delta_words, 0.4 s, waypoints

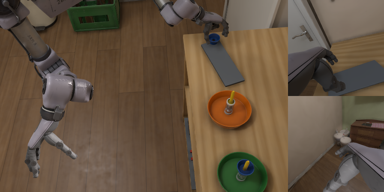R -328 839 353, 31 78 -54, -93 13 -34, 96, tips 15 -12 123, 26 105 124, 5 106 125, -16 106 122, -40 102 103. L 229 1018 984, 19 96 -22, -90 8 -42, 66, tips 15 -6 124, 24 -87 125, 5 -87 125, -11 -40 66, -27 -38 59. Base. Camera 1132, -7 82 56, 100 8 0

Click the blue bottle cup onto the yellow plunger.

R right 0 tipaway 0 L left 3 down 20 away 81 tipnear 5 ccw 20t500500500i500500500m500500500r500500499l500500500 B500500500
